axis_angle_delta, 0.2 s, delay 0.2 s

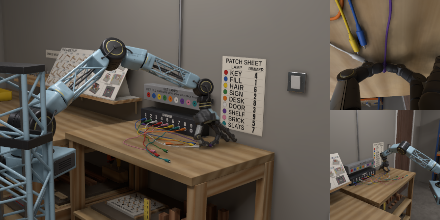R 697 -518 9, -14 -20 -97, 78 -62 1, 4, tips 0 -16 157, 30 127 155, 0 12 160, -30 126 155. Base. Camera -1297 -1089 573, 91 37 -19, 38 -93 1

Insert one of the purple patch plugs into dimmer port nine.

position: -2.8 -2.9 6.7; rotation: -0.76 0.00 0.65 1.7; gripper: 0.0; thumb: 0.0 2.2 -1.6; index: 0.0 0.0 0.0; middle: 0.0 -3.4 -2.8; ring: 0.0 0.0 0.0
base: 0.0 0.0 0.0
